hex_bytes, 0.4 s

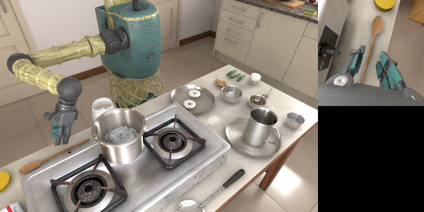R -414 687 595, -35 90 -25, -59 -1 81, 41. Camera 785, 0 65 76, 100 0 0

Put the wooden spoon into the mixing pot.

7658199BB7FD7F1824A24
